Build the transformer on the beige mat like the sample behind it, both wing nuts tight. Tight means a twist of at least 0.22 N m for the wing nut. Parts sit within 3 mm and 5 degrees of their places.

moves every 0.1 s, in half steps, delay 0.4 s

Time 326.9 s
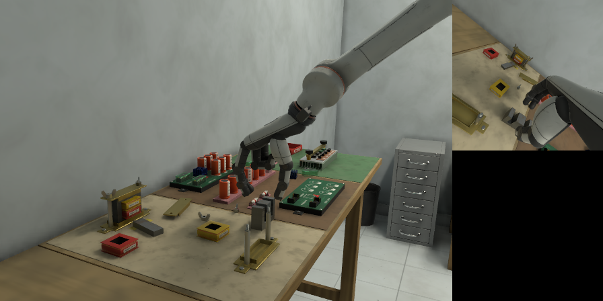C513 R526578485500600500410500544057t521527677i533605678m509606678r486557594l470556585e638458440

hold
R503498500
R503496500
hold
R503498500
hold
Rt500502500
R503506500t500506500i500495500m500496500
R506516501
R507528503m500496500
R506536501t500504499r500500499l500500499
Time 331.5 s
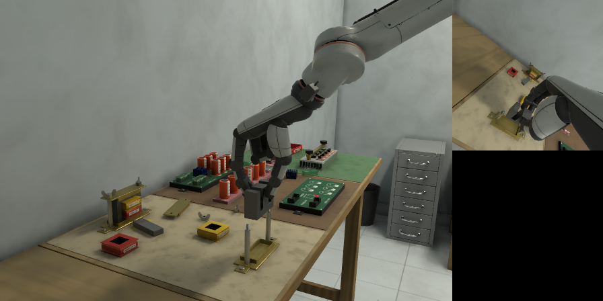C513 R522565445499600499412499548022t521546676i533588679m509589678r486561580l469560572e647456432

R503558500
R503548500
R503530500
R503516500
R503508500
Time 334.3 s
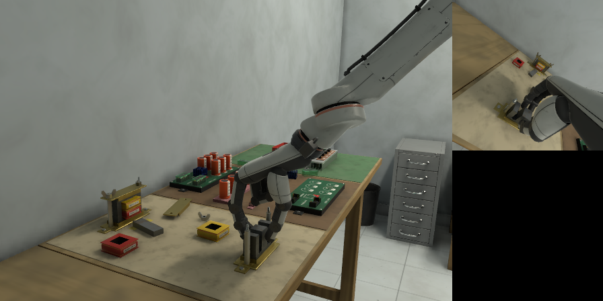C513 R522587446497600499412498548031t521541677i534593679m509594678r486560580l469559573e635459432

Rl501500502
R501496502r500500503l501500502
R501484502r500500503l501500502
R503466500r500500503l500500502
R488450501l500499502
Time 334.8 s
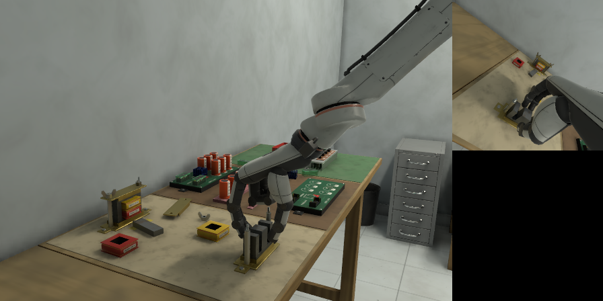C513 R522587446498600499412498548039t521536677i534596678m509597678r486557590l469556581e635459432

R461446501
R431462503t500495500i500506500m500505500l501499501
R408494505500502497500t500489500i500511500m500511500
R390514506t501484500i500516500m500516500
R388520505
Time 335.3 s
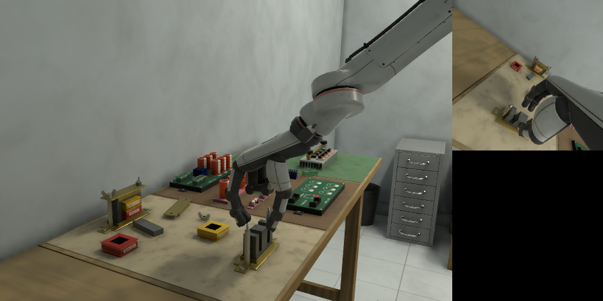C513 R518577446497600499412498548039t521536677i534596678m509597678r486557594l469556584e638458432

R389518507501500502500
R389516507
R390516506502502503500t500499500
R389518507502502503500
R393518506502502503500
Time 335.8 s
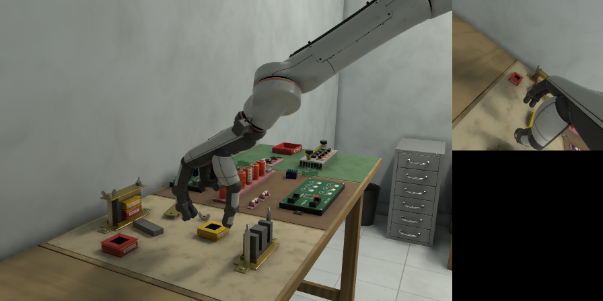C513 R492579447500600499413501549071t522521677i534612678m509613678r486557594l470555585e618465433

R399514507
R409512507
R428510506
R449508505
R475502503502502503500
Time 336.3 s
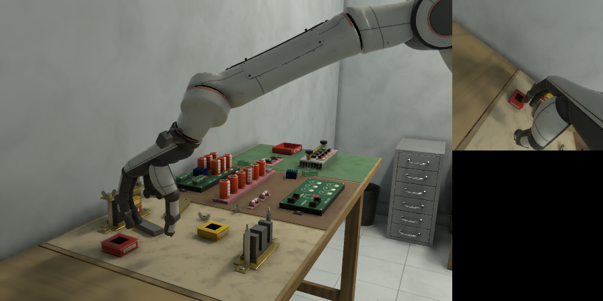C513 R463584449502600499413502549073t522519677i534613678m509614678r486557594l470555585e593484433

hold
R501496502500500503500
R503498500
hold
hold
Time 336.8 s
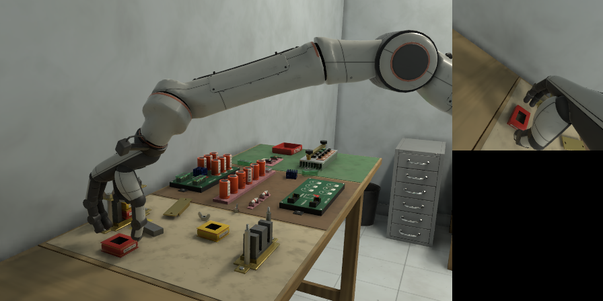C513 R448587450501600500413501550073t522519677i534613678m509614678r486557594l470555585e580501434

hold
R504514502
R502530503t500503500i500498500m500497500
R502538503t500506499m500497499r500500499l500500499
R503530500t500502500m500498500r500499500l500501500
R503516500t500506500i500493500m500494500r499500500l500500501
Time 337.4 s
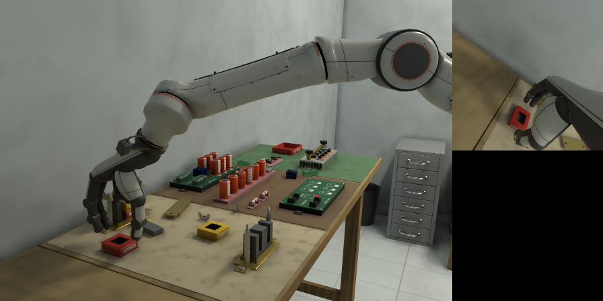C513 R448587450500600500413500550073t522519677i534613678m509614678r486557594l470555585e580501434

Rt500510500i500488500m500489500r500500501l500500501
Rt500511500i500488500m500488500
Rt499500500i499500500m500499500
Rt500506499i499499500m500499499r500500498l501500498
Rt501515497i499496499m499496498r500500496l501500496
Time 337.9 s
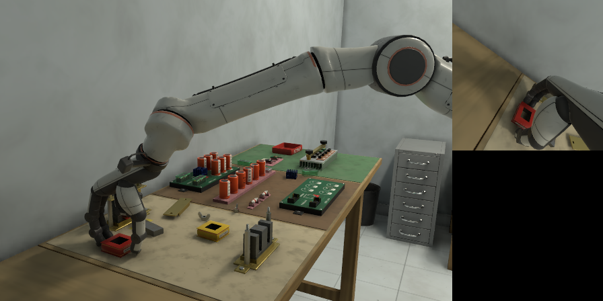C513 R448595450500600500413500550063t522525677i534608678m509609678r486557594l470556585e579503434

Rt502519496i499492498m499492497r500500496
R503494500r500500496l501501496
R510476500t501519496i499489498m500489497r500500496l501501496
R520456500t501518497r500500496
R550446498m500490498r500501496l500501497
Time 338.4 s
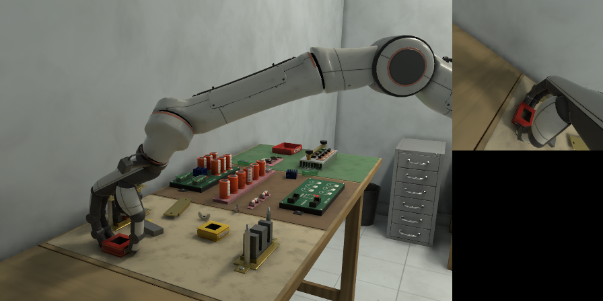C513 R448595450500600500413500550053t521529676i533604678m509604678r486557592l470556583e579503434

R585454498500498500500r500501496l500501497
R604458496
R609458497t501520496r499501496l500501497
R612460495500498497500
R614460497
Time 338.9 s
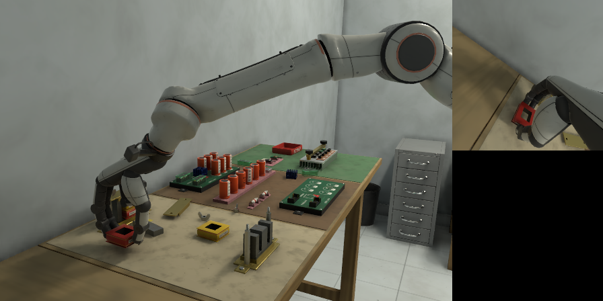C513 R453588450500600500413500550052t522530676i533603678m509603677r486557586l470557578e584495434

R614460497r500502498l500501498
R615458495
R612458495499498496500
R614462497r499502499
R609482497499498496500
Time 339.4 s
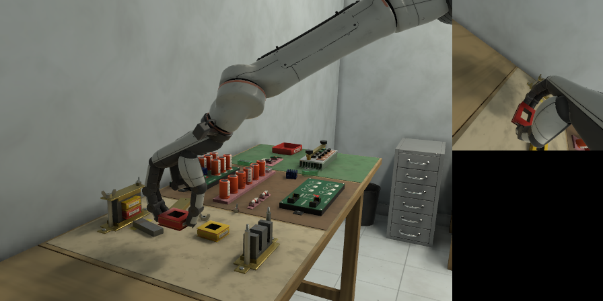C513 R485577448499600501413498548052t522530676i533603678m509603678r486558581l469558574e614467432

R604508496
R572532497
R534544500
R510534500
R503514500
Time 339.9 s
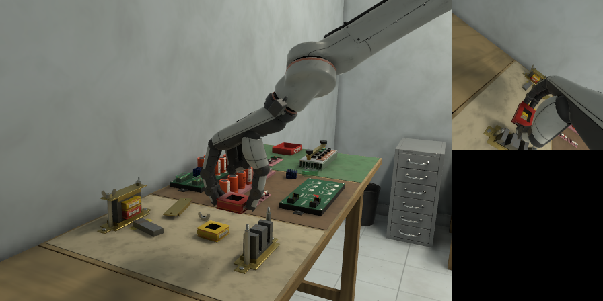C513 R515570446499600501412499547052t522530676i533603678m509603678r485561580l469559572e640457432

hold
hold
hold
hold
hold
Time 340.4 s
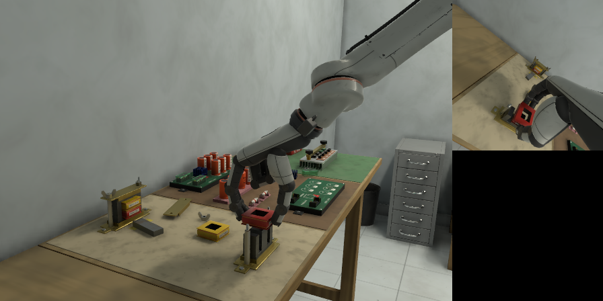C513 R522577445500600500412500547052t522530676i533603678m509603678r485561580l469559572e640457432

R501502502
R498506501502500499500
R498508501
R501508502
R503508500
R503510500
R503518500
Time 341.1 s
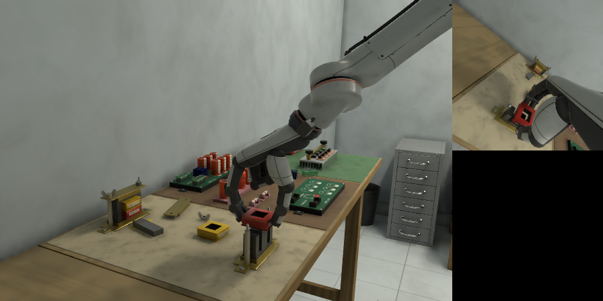C513 R521578446501600501412500547052t522530676i533603678m509603678r485561580l469559572e639458432

R503528500
R501534502
R501536502
R503528500
R503520500
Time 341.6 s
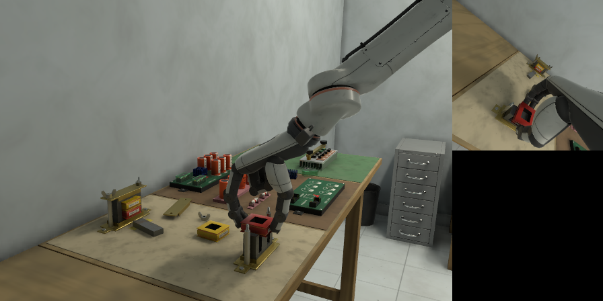C513 R521582446501600501412501547052t522530676i533603678m509603678r485561580l469559572e637458432

hold
hold
hold
R503500500
hold
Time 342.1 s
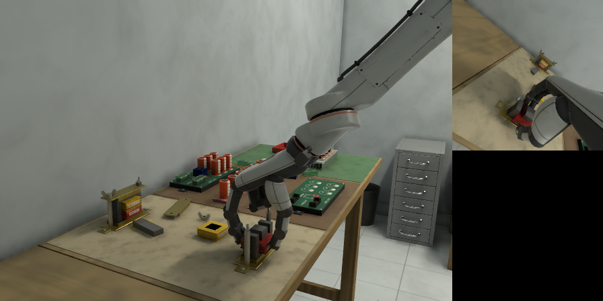C513 R521591446501600501412500547051t521530676i533603678m509603678r485561580l469559572e631460432

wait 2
Rt501510499i500495500m500495499
Rt500501500i500499500m500499500
Rt500499500i500501500m500501500
Rt500499500i500502500m500502500
Rt500498500i500503500m500502500
Rt500498500i500503500m500503500
Rt500495500i500505500m500505500r500498505l501498504
Rt500496500l500498504
Rr500498510l501497508
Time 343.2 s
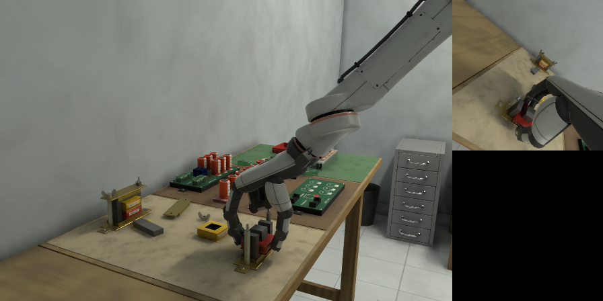C513 R521591446501600501412500547056t521527677i534605678m509605678r485561580l469559572e631460432

Rr500499507l500499505
Rr500500505l501500505
Rr500500503l501500502
Rr500500503l501500502
Rl500500502
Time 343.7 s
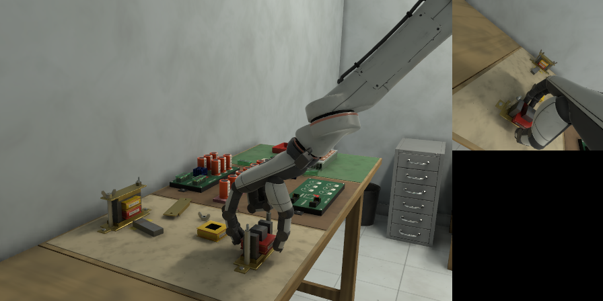C513 R521591446501600501412500547065t521523677i534610678m509610678r486558589l469556580e631460432

R501484502r500499502l500500502
R501460502
R493436510l501499501
R479424522500502500500l501499501
R457436543500504500500t500497500i500504500m500504500
R434472565500506500500
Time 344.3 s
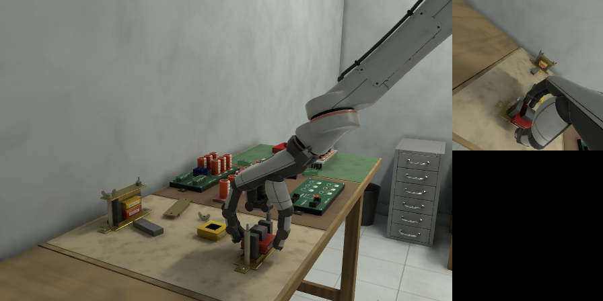C513 R521589446501600501412500547066t521523677i534610678m509610678r486558593l469556583e632460432

R419508579498508501500t500497500
R412528583498508501500
R431542568
R462552543
R487542517501502504500
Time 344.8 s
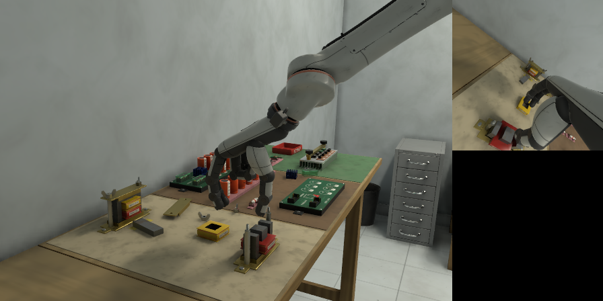C513 R510576456501600501414501550071t521520677i534613678m509613678r486557594l470555584e632459434

R499518506
hold
R503498500
hold
hold
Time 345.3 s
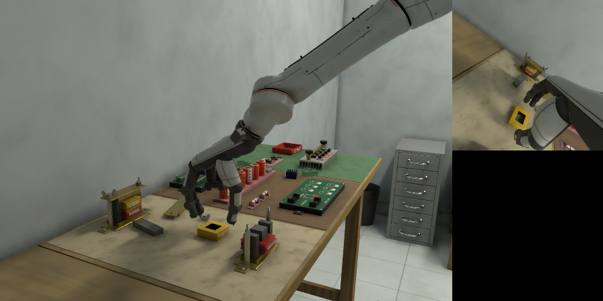C513 R497587469501600499415501553073t521520677i534614678m509614678r486557594l470555584e614468439

hold
hold
R502516499
R502532499t500502500i500498500m500497500
R503540500t500506500
R503530500t500502500
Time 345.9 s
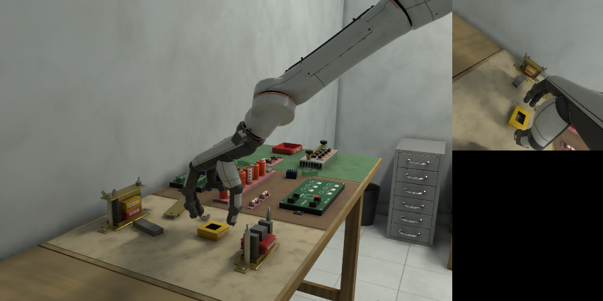C513 R497587469500600500415500553073t521520677i534614678m509614678r486557594l470555584e614468439

R503516500t500506500i500497500m500497500r500500499l501500499
Rt500498500i500499500m499500500r501500500l501500500
R503498500m500501500r500500501
Rt500501500i500497500m500497500r500500501l500500501
Rt500509500i500492500m500490500
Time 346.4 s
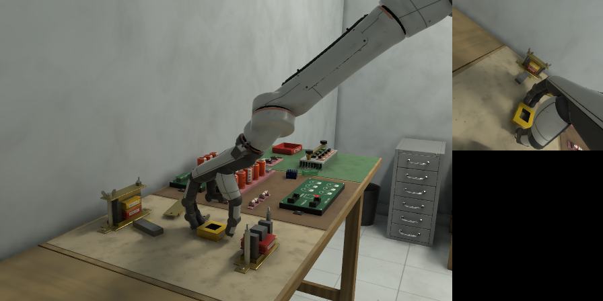C513 R497594468501600500415501553067t521523677i534612678m509611678r486557594l470555584e610470440

Rt500512500i500488500m500488500
Rt500501500i500499500m500499500
Rt500504499i500500499m500500499r500500498l500500499
Rt501512498i499497499m500497498r500500496l501500496
R503494500t501519496i499492498m500492497r500500496l501501496
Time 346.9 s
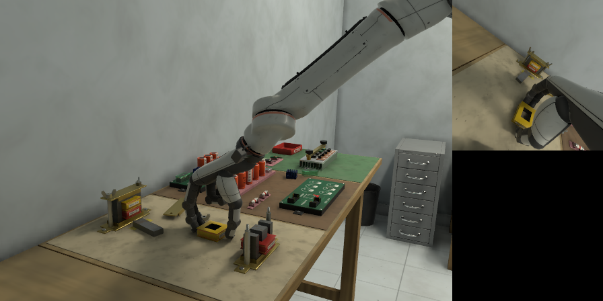C513 R497595468500600500415500553056t521528677i534605678m509605678r486557594l470555585e610470440

R503478500r500500496l502501496
R503456498t501518496i499489498m500489497r500500496l501501496
R511432492r500500496
R521418482500498500500r500501496l500500497
R538420467500496500500i499490499r500501496l500501497
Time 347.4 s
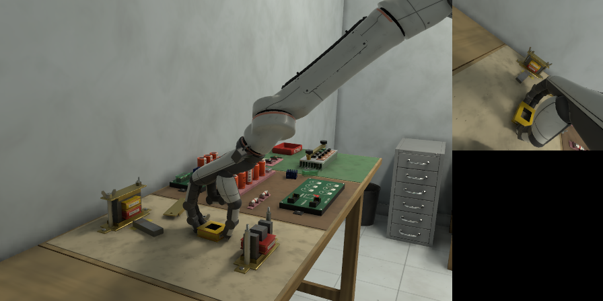C513 R498594468501600500415501553052t521531676i534604678m509604678r486557590l470556581e611469440

R553430454500496500500
R567442442500496500500r499501496l500501497
R572456436499494498500
R575486433500494497500r499501497l500501498
R568516441499494496500
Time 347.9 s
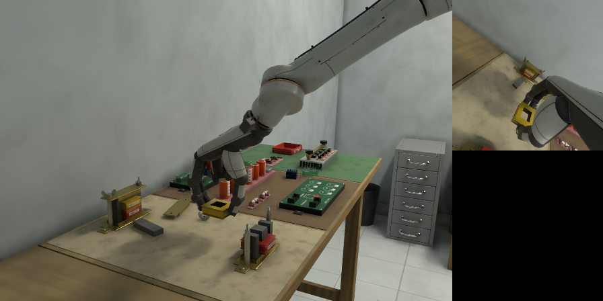C513 R503577463500600500414500552052t521530676i534603678m509603677r486558584l470557576e626462436

R543536464498496497500r500502498l500502499
R518542484
R506530495
hold
hold
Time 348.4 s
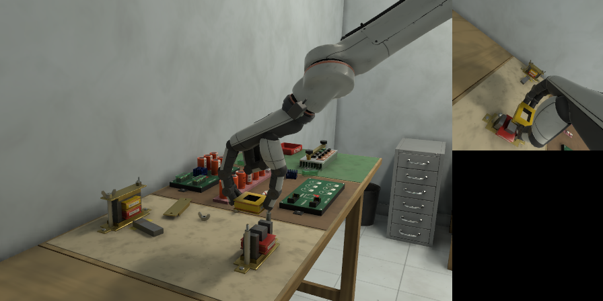C513 R519571448499600501412499548052t521530676i534603678m509603677r486559581l469558573e641457432

hold
hold
hold
hold
R501502502498500501500
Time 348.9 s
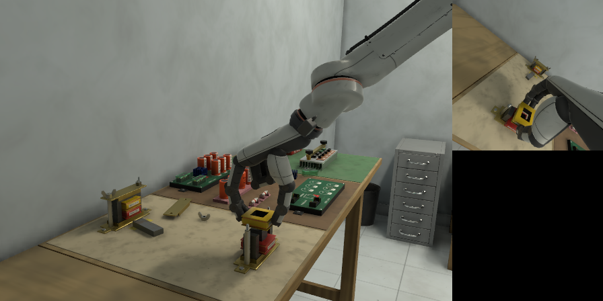C513 R522577446500600500412500547052t521530676i534603678m509603677r486560580l469560572e640457432

R500504503495500504500
R501508502
R501508502
R501508502
R501510502
R503516500
R503522500
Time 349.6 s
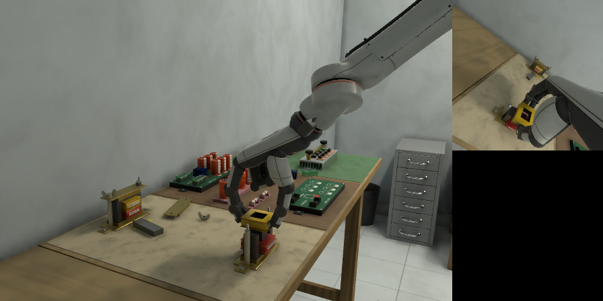C513 R521579446499600498412500547052t521530676i534603678m509603677r486560580l469560572e639458432

R503520500
R503514500
R503506500
hold
hold
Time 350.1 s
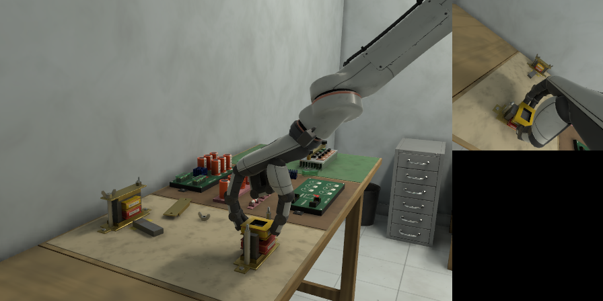C513 R521584446499600498412500547052t521530676i534603678m509603677r486560580l469560572e636458432

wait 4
R501500502t501510499i500495499m499495499
Rt499500500i500499500m500499500
Rt500499500i500501500m500501500
Rt500499500i500502500m500502500
R503500500t500499500i500503500m500503500
Rt500498500i500503500m500503500
Rt500495500i500505500m500504500r500500504l501497503
Rr500498505l500498504
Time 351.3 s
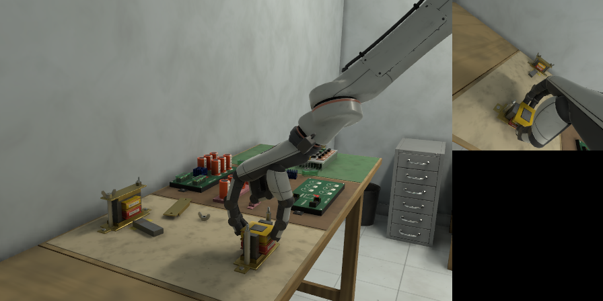C513 R521585446499600498412500547055t521528676i534604678m509604678r486560580l469560572e635459432

Rr500496507l501497508
Rm500501500r500498508l500499504
hold
Rr500501505l500500502
Rr500500503
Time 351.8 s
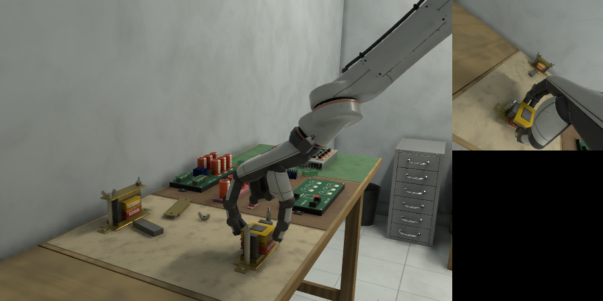C513 R521586446499600498412500547064t521524676i534610678m509609678r486559583l469558575e635459432

Rr500500503l501500502
R503486500l501500502
R503468500l501500502
R501454502l500500502
R501452502l500499502
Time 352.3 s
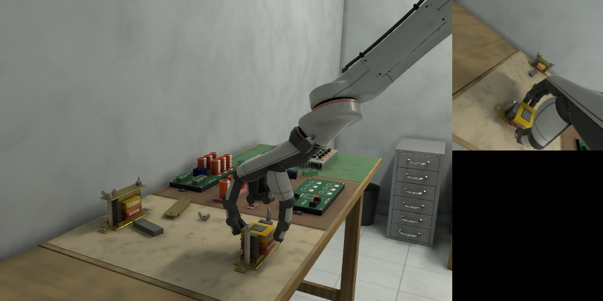C513 R521586446499600498412500547066t521523676i534610678m509610678r486557592l469556581e635459432

R501462502
Rl501499501
hold
R503500500
hold
